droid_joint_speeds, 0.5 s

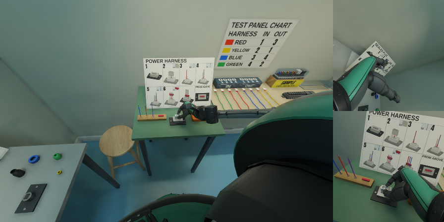R joints -1 79 -35 114 -2 -28 121, 447 -330 60, 33 40 -86, 87 -48 11, 1, tips 15 35 124, 16 57 125, 7 45 63, -10 43 56, -22 42 51. L joints -31 2 81 125 107 -55 45, 218 550 344, 90 -42 13, -44 -87 20, 96, tips 15 12 123, 21 -106 124, 4 -106 125, -13 -107 122, -28 -104 102. Torso joints 332. Base. Head -29 45. Camera 90 -39 588, 58 -34 -74, -48 -87 2

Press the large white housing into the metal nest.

[-0.06, -0.02, 0.04, -0.10, -0.01, 0.21, 0.13, 1.00, 0.000, 0.000, 0.000, 0.000, 0.000, 0.000, 0.000, 0.000, 0.000, 0.000, 0.000, 0.000, 0.000, 0.000, 0.000, 0.00, 0.00, 0.00, 0.00, 0.00, 0.00, 0.00, 0.00, 0.000, 0.000, 0.000, 0.000, 0.000, 0.000, 0.000, 0.000, 0.000, 0.000, 0.000, 0.000, 0.000, 0.000, 0.000, 0.000, 0.000, 0.000, 0.000, 0.00, 0.00]
